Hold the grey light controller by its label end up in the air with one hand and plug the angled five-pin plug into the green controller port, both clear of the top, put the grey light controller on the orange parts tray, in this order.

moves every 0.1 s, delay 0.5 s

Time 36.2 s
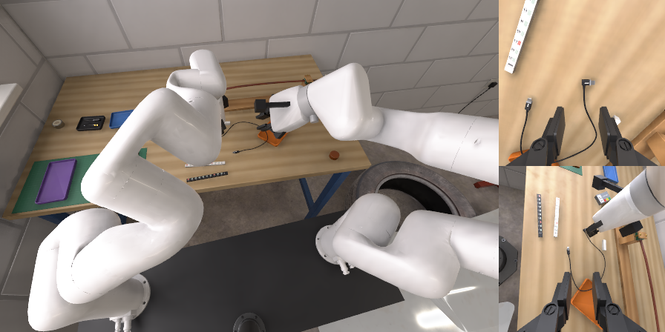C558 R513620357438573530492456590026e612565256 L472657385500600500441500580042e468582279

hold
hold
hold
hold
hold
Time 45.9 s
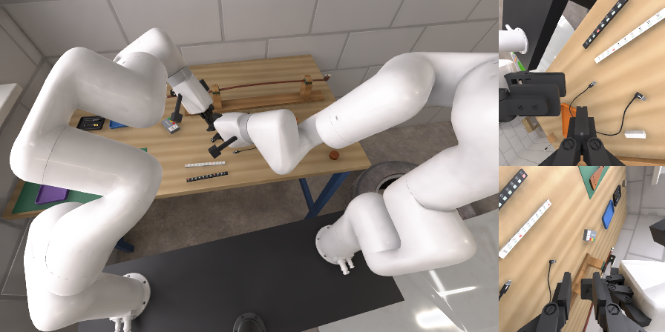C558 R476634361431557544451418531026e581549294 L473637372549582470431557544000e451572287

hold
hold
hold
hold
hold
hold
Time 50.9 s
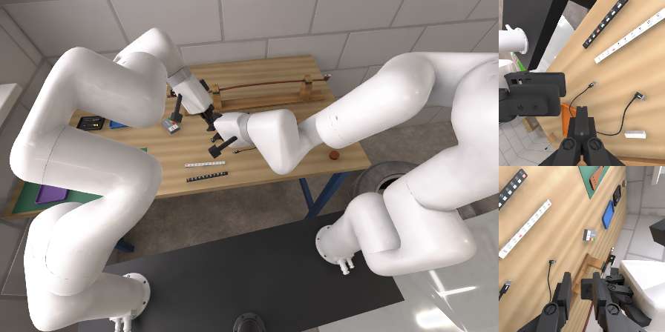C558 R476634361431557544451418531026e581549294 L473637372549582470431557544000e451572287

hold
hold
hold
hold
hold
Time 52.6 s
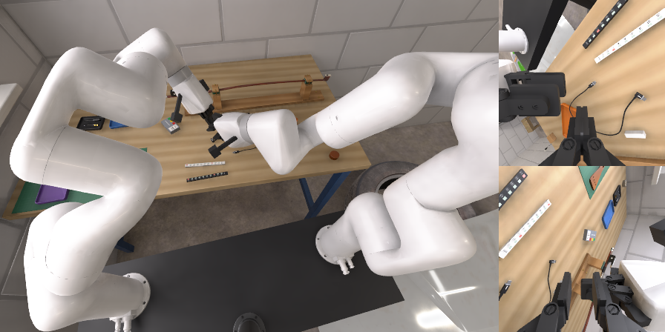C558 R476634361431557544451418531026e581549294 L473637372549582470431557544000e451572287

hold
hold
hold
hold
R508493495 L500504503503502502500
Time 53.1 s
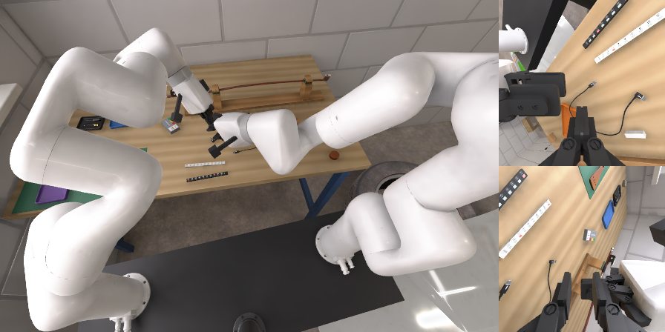C558 R476634361431557544451418531026e581549294 L473637372549582470431557544000e451572287

R516486490 L499508506506504505540
R525479484 L500513508510506509540e509502494
R528477482 L499516511512508511540e512503491
R528477482 L499518512513509513500e515505491
R522482487 L500518513513510514500
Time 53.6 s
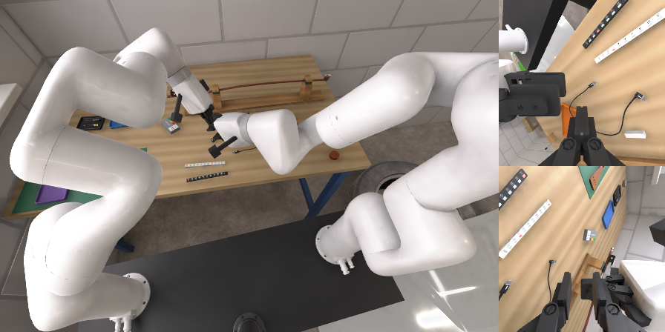C558 R476634360431557544451418531026e581549294 L473637372548582470431557544000e451572287

R513490492 L498518513513511514500
R505496497 L498518513513511514500
L498519513511510514500
L498519512511510514500
L499522510508508512500
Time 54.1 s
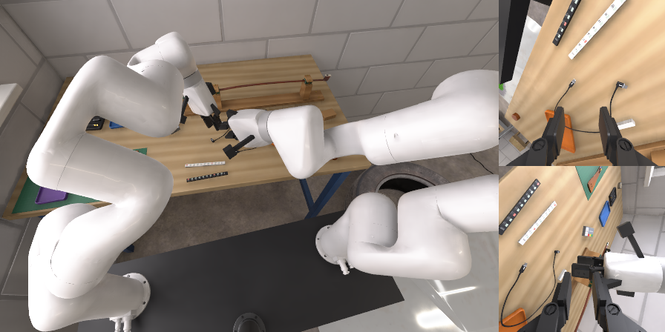C558 R488624353430557544452418530026e601553279 L473644377531593480430536562042e456574285

R500500500 L499523506506505508500
L499522504503503505500
L500519501
L500511501
hold
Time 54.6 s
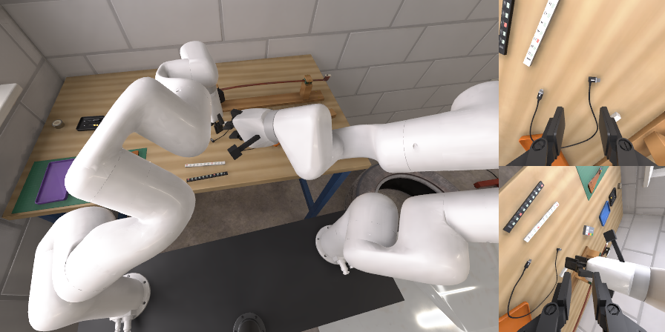C558 R490622351431557544452418531026e606556273 L472653384506600496438507578042e464579280

hold
L500500499
hold
hold
hold
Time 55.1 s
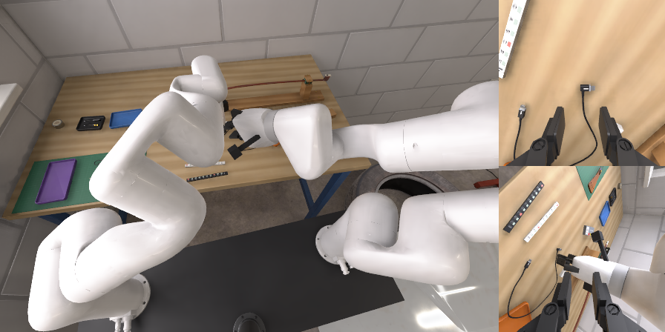C558 R490622351431557543451418531026e606556273 L472662385500600499441500581042e469584280

hold
hold
hold
hold
hold
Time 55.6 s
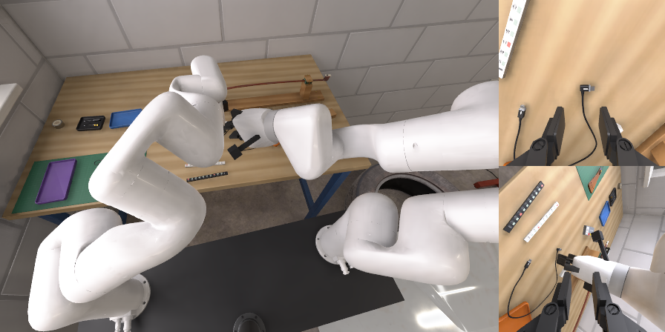C558 R490622351431557543452418531026e606556273 L472662385500600500441500580042e469584280

hold
hold
hold
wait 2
L500507501500500500478
L500514501
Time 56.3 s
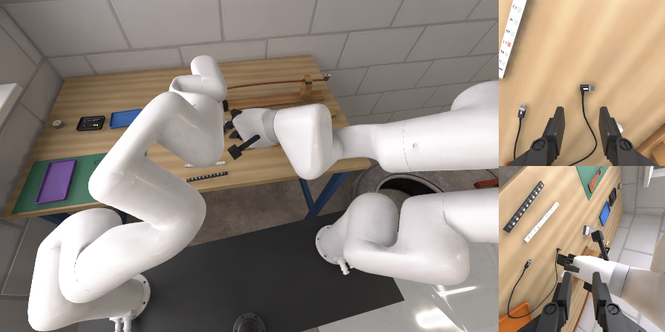C558 R490622351431557543452418531026e606556273 L472662385500600500441500580042e469584280

L500520501500499500500
L500518501
L499515501
L500512500
hold
hold
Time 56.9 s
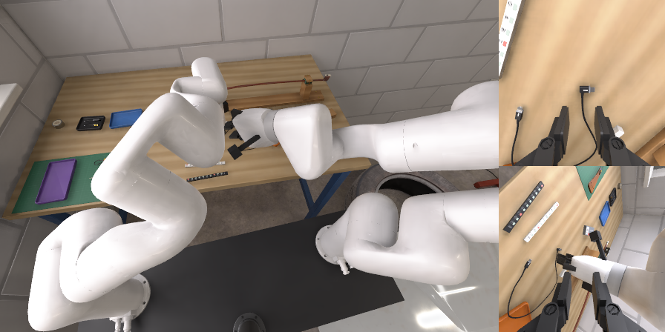C558 R490622351431557543452418531026e606556273 L472665385500600499441500580023e469585280

L500502499
hold
hold
hold
L500502499500500500490
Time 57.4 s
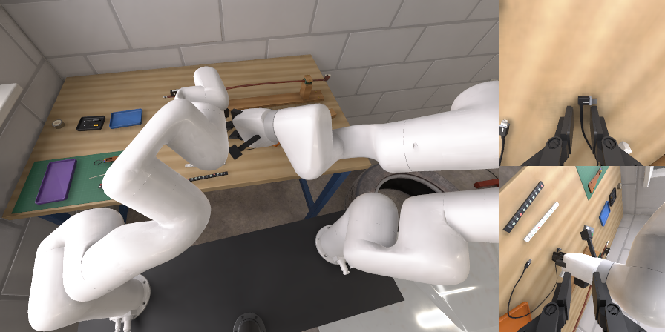C558 R490622351431557543452418531026e606556273 L472671386500600500440500580020e470588281

L500502499500500500490
L500502499500500500490
L499502500500500500489
hold
hold
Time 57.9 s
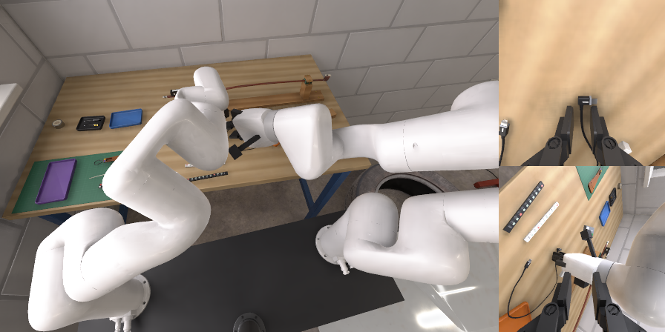C558 R490622351431557543452418531026e606556273 L472671386500600500440500580020e470588281

L500500500
L500493500
L500484499
L501473498499499498500
L501469495497497495500
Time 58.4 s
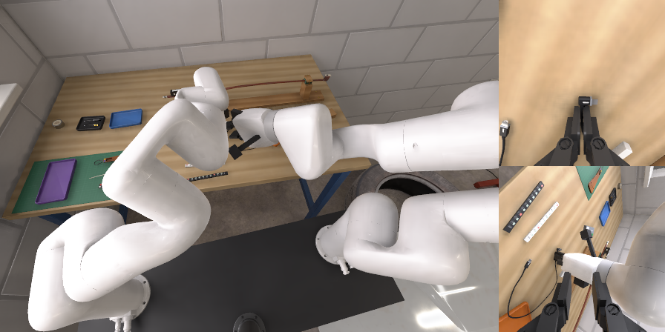C558 R490622351431557543452418531026e606556273 L472671385500600500440500580003e470588281

L501470492494494491500
R499501501 L501473489491491488500
R493505504 L501474488488490486500
R487511508 L501474488488490486500
R480517512 L501474487487490486500
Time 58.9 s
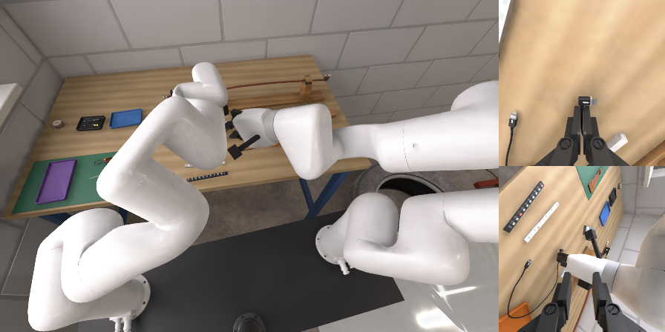C558 R490622351431557543452418531026e606556273 L472666385501600500440501580003e469585280

R477520515 L502475486487490486500e478486509
R475519515 L502474487486490486500
R479518513 L501475488486490487500
R484514510 L502478489488492489500
R489510507 L502483492490495492500
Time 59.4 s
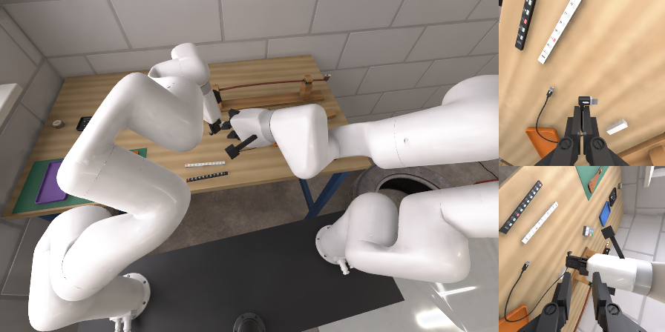C558 R488624353431557543451418531026e602554278 L472652380521597487431524568003e461577282

R494504504 L501490495494497495500
R498501501
R500500500
hold
hold
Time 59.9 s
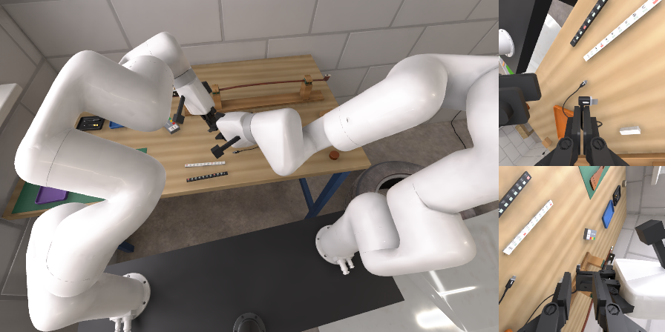C558 R477633360431558543451418531026e584549293 L473639373544585473429552548003e452572286

hold
hold
hold
hold
hold
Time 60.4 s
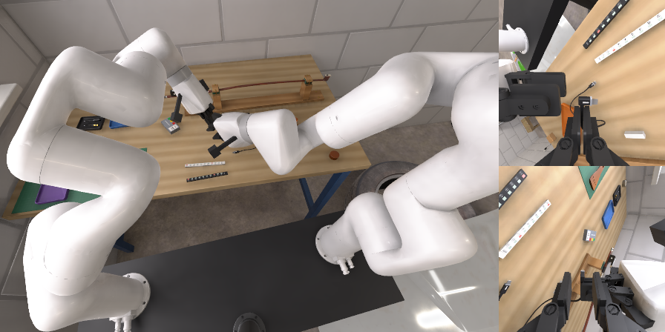C558 R476634361431557544451418531026e581549295 L473637372549582469431557543003e450571287

hold
hold
R496503502500500500493
R493505504500500501500
R490507505500501501500
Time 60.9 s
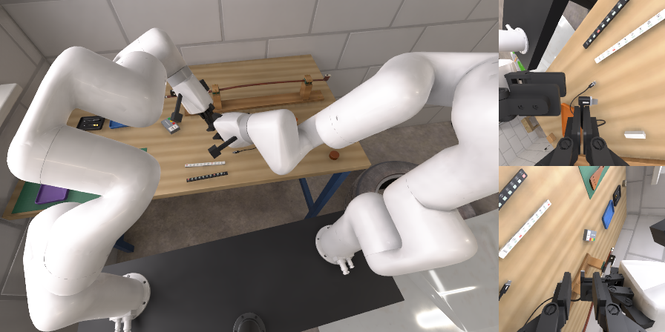C558 R476634361431557544451418531026e581549295 L473637372548582469431557543003e450571287

R490508506500501501500e475500503
R490507505e475500499
R494505505
hold
hold
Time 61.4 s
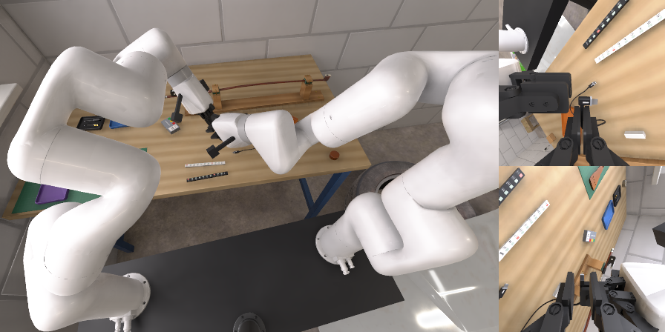C558 R474636362430557544452418531019e578549296 L473637372548582470430557543003e450571287

hold
R500500500500500500481
hold
hold
hold
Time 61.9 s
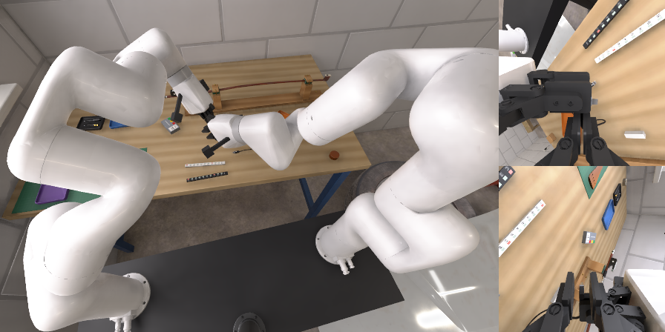C558 R471638364430556544453417531019e568549295 L473637372548582469431557543003e450571287

hold
hold
hold
hold
hold
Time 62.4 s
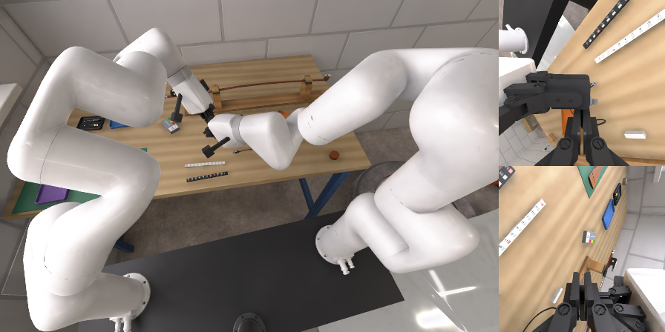C558 R471638364430557544453417531005e568549295 L473637372548582469431557543003e450571287

hold
L500500500500500500514
hold
hold
hold
L499498501
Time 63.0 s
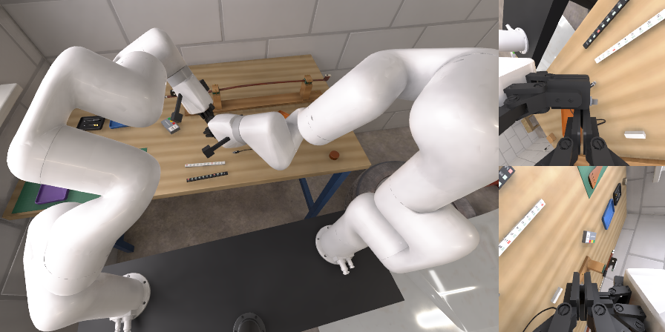C558 R471638364430556544453417531005e568549295 L473637372549582469431557543003e450571287

L495491503
L489484507501501500500
L484479510503502500500
L480481511506506501500
L479490511512514503500
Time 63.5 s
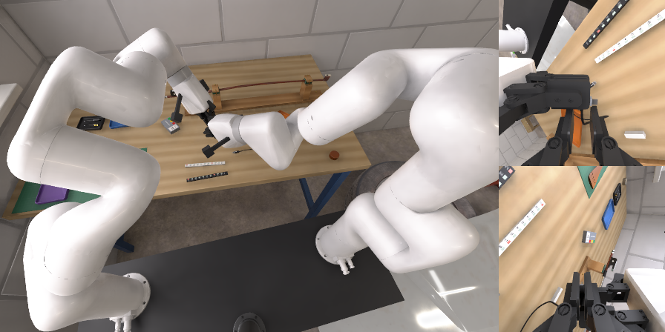C558 R471638364430556544453417531005e568549295 L473637372549582469431557543020e450571287

R500498500 L478501511518520505540
R502493499500499499500 L478510510522526506540
R504491499 L477513510523528508540e506492483
R501495500e514501506 L476514510522529509530
R497501501 L477513510521531511500
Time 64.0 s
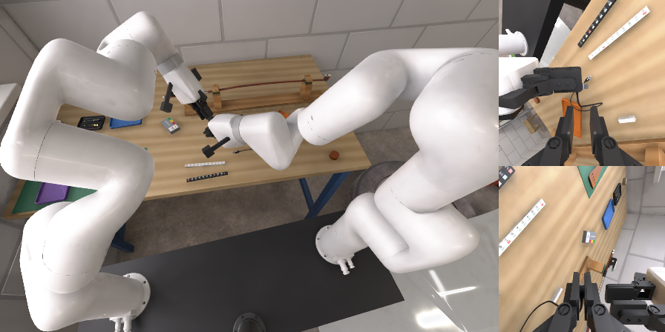C558 R471638364430556544453417531005e568549295 L466629376546584472433554551020e447571289

R497502502 L477514510519531512500
L477514510517532514500
L476514510516531515500
L477514511515532516500
L477513510513532518500
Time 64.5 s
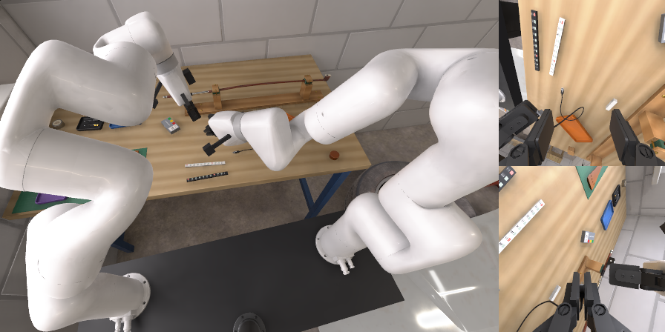C558 R471636363430557543452418530005e575549297 L455634382526596489462521590068e449568284

L477513510511531519500
L478514510509531520500e508501489
L476514510508530521500e507501492
L477514510506529521500
L482517508505526520500
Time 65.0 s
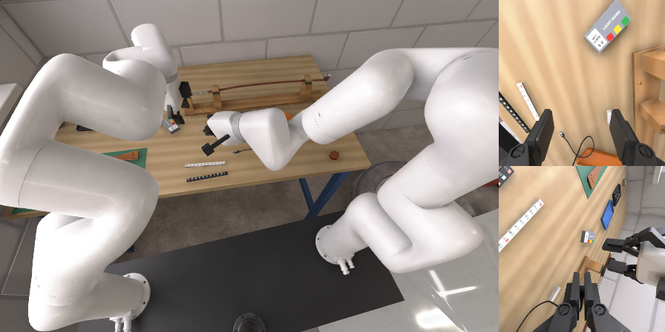C558 R470636364430557544452418531005e573549298 L443640387502600509515491598068e454567277

L487523506503518515500
L492527502502510509500
L497526501
L498520500501501501500
L500511500
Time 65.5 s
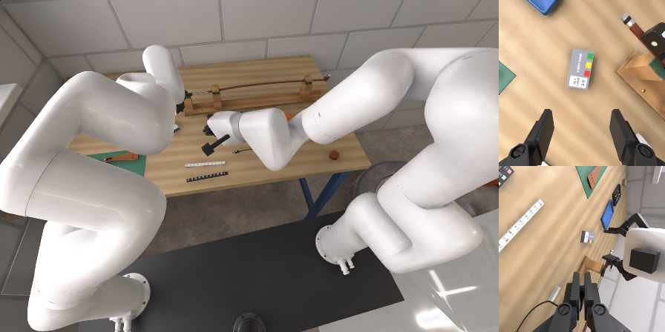C558 R470636364430557544452418531005e573549298 L431647392478594527566494575068e457568273

hold
L500500500
hold
hold
hold
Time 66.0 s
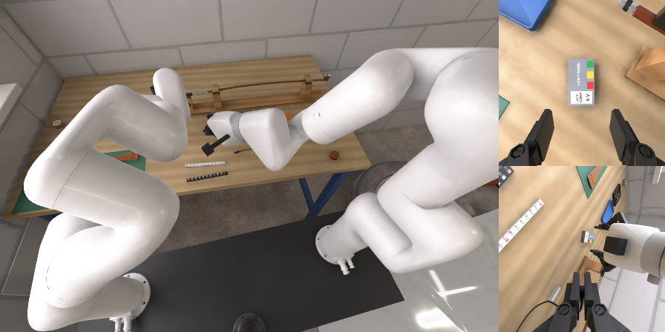C558 R470636364430557544452418531005e573549297 L428658394471590533575500566068e461572275

hold
hold
hold
hold
L498505503500500500494
L496510505
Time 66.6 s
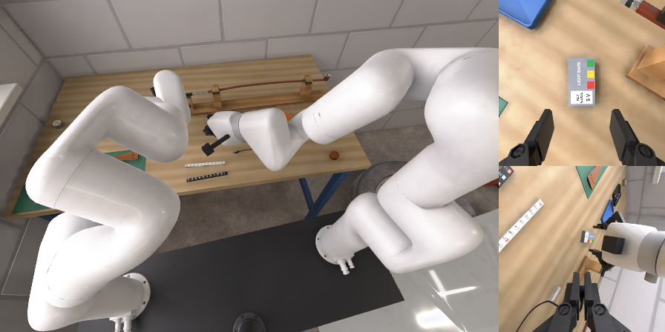C558 R470636364430557544452418531005e573549298 L428658393471590533575500566068e461572275

L493517507
L493518507
L493518507
L495516506
L496513506
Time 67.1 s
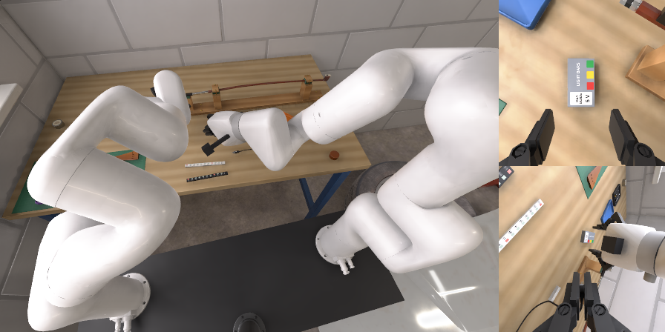C558 R470636364430557544452418531005e573549298 L428659394471590533575500566062e461572276

L497510504
hold
L500502500
hold
L499500500500499500500
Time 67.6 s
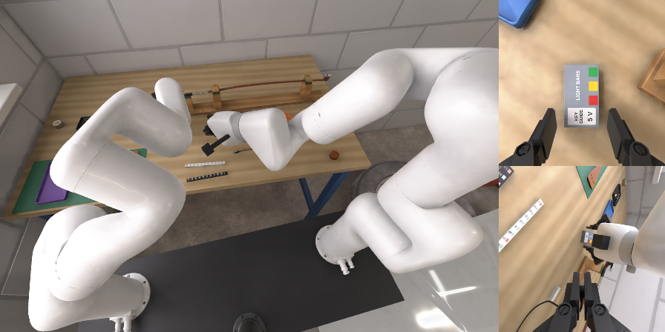C558 R470636364431557544452418531005e573549297 L425668398471590533575500566062e461576282

L500499500
hold
hold
hold
hold
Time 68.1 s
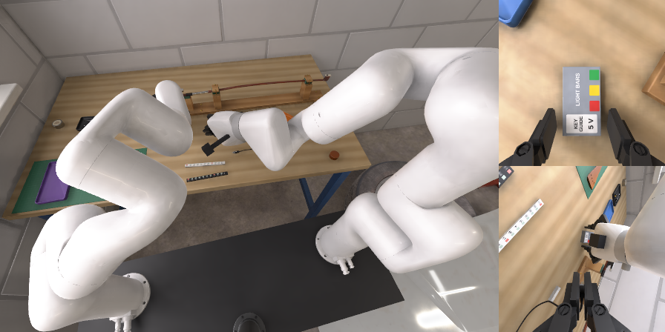C558 R470636364430557544452418531005e573549298 L424670398471590533575500566062e461578284

hold
L500500500500500500460
L500500500500500500460
L500500500500500500460
L500500500500500500460
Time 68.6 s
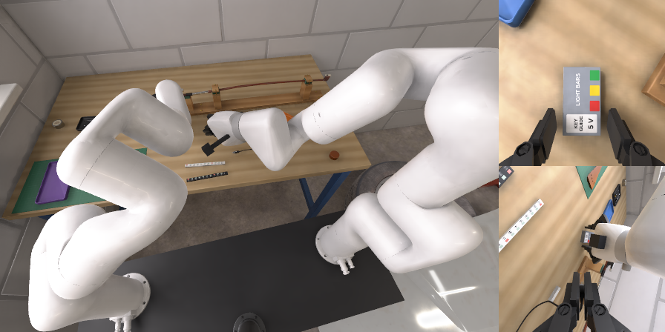C558 R470636364430557544452418531005e573549298 L424670398471590533575500566062e461578284

L500500500500500500490
L500500500500500500490
L500497500500500500490
L500490500
L501481500500501500500
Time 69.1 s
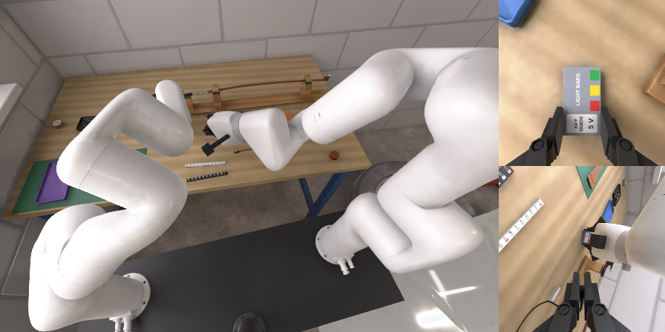C558 R470636364430557544452418531005e573549298 L424670398471590533575500566043e461578284

L501475498499502499500
L503474495498505497500
L506479490496510494500
L511485485494515492500
L513491480493519490500
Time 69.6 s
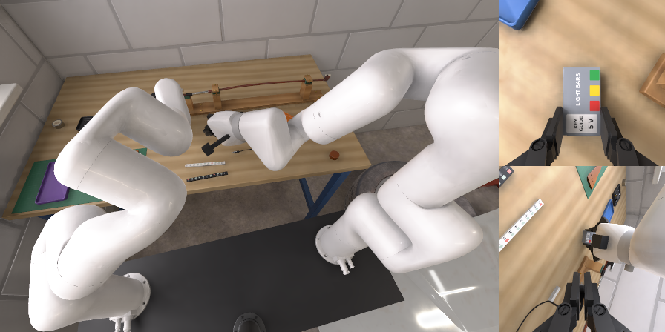C558 R470636364430557544452418531005e573549297 L424667398471590533575500566043e461577283

L515492480493521488500
L514493479494522487500
L516493478496523486500
L515492478498522486500
L514492479499522486500
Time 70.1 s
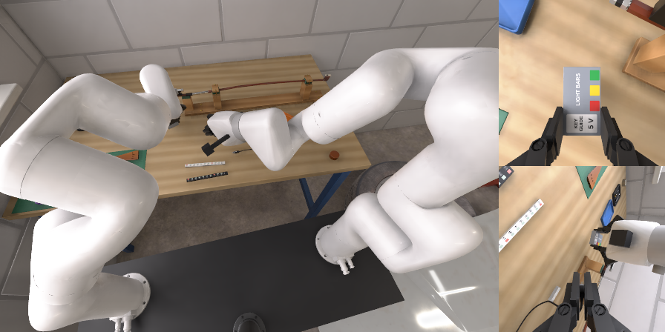C558 R470636364430557544452418531005e573549298 L428657394484594531585497553043e454568278

L515492479500522486500
L515492479501522485500
L514492478503521485500
L514492479504521485500
L515492478505521485500
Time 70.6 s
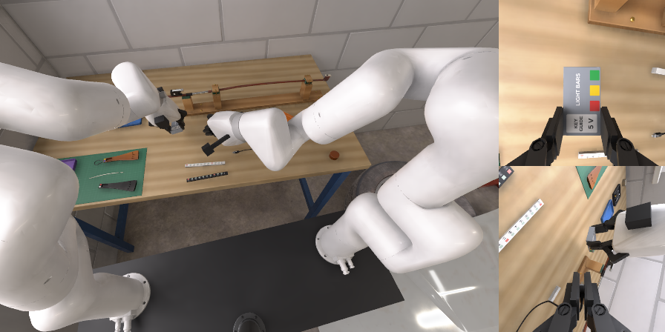C558 R471636364430557544452418531005e573549298 L436653382520595523596477514043e433554271

L515491479506519484500
L514491480507517485500
L516490482506514488500
L518488485504509492500
L518487489502504496500
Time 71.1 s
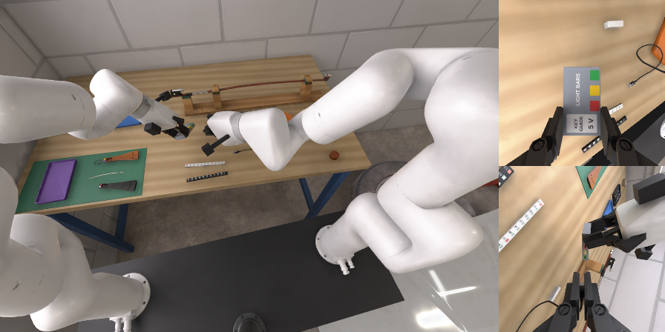C558 R470636364430557544452418531005e573549298 L443649372547587516588456481043e424551267

L516489492
L511491495500501499500
hold
hold
hold
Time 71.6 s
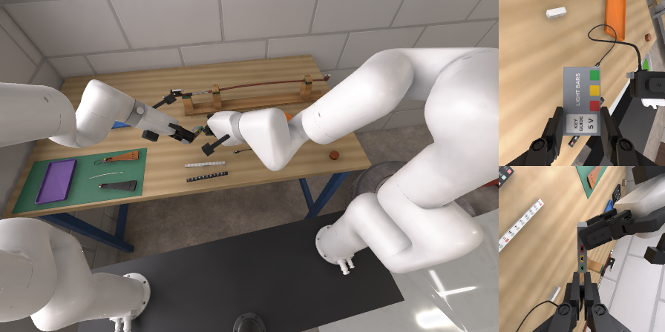C558 R470636364430557544452418531005e573549298 L451644363566574510570443457043e417550263

hold
hold
hold
hold
hold
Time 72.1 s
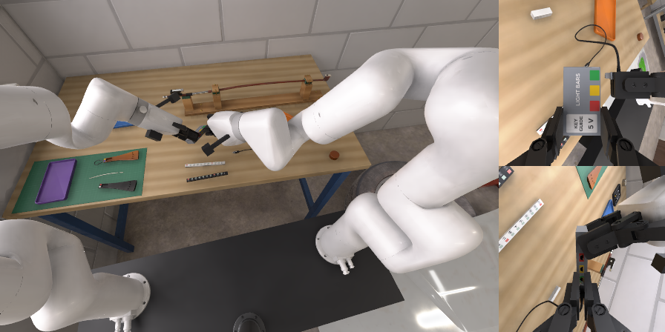C558 R470636364430557544452418531005e573549298 L455641361567573509569442456043e414549260

hold
R499501500
R499501501500499500500
R498501501
R499501502
hold
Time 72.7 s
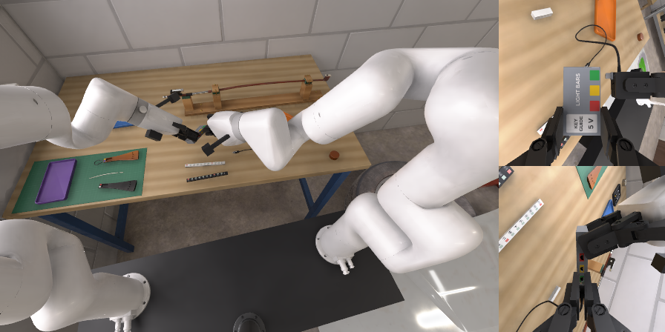C558 R470636364430557544452418531005e573549298 L454641361567573510569442456043e414549260

hold
hold
hold
hold
hold
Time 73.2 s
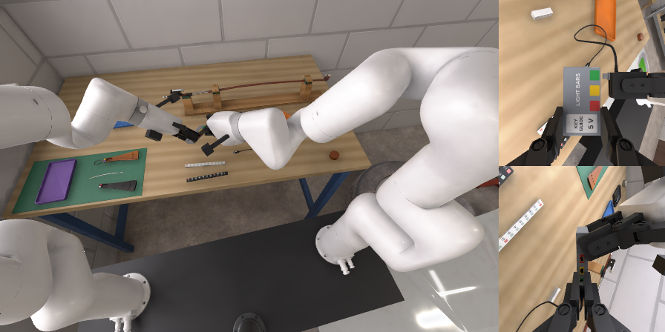C558 R470637364430557543451418530005e572549298 L454641361567573510569442456043e414549260

hold
hold
hold
hold
hold
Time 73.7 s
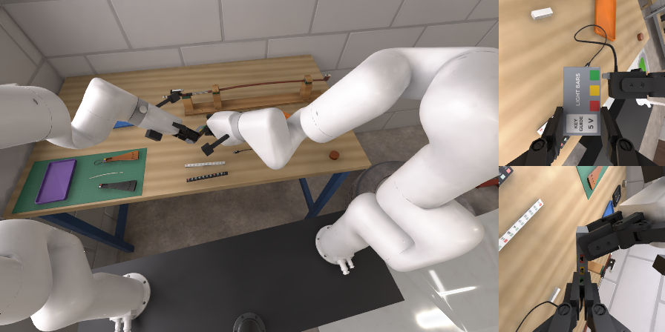C558 R470637364430557543451418530005e572549298 L454641361567573510569442456043e414549260

hold
hold
hold
hold
hold
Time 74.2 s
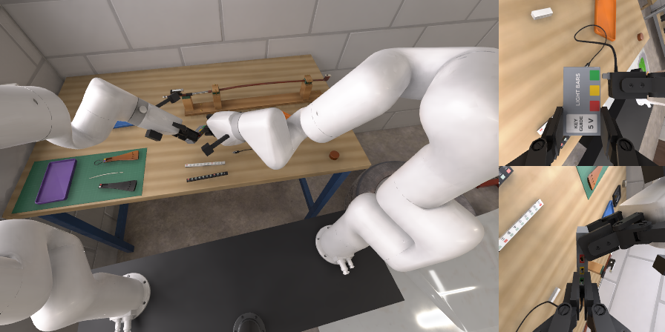C558 R470637364430557543451418530005e572549298 L454641361567573510569442456043e414549260

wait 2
R499501501
R497502502500501499500
R496502502
R497502501
R497502502500499501500 L501500500500500500500
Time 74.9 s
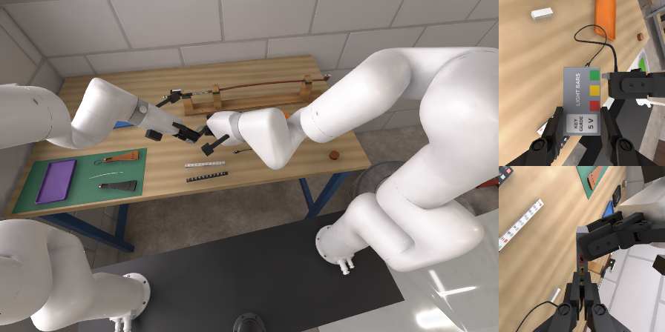C558 R470637364430557543451418530005e572549298 L454641361567573510569442456043e414549260

R496503503499498501500
R497504503
hold
hold
R500501500
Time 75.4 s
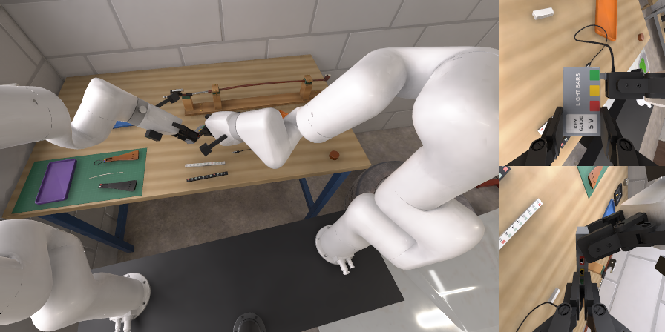C558 R469637365431558544451418531005e569549297 L454641361567574510569442457043e414549260

hold
hold
hold
hold
hold
